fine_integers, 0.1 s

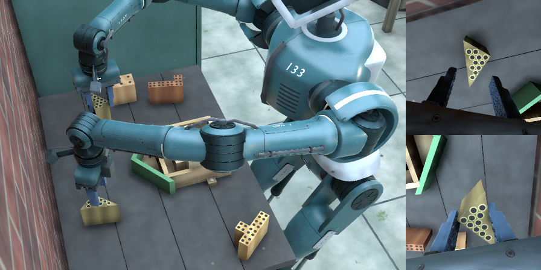R 534 -193 161, 1 -1 -100, 100 9 1, 43. L 594 54 118, 1 0 -100, -46 -89 0, 50. Base. Camera 613 875 1147, -22 -65 -73, -95 32 0
53377,-19257,16053,21136,23087,17,4251,59399,5414,11761,30502,-7494,100,5035,0,0,0

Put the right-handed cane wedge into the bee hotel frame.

49184,-14172,16053,24831,19244,56,3302,59390,5424,11773,30500,-7493,106,5035,-6,4,0
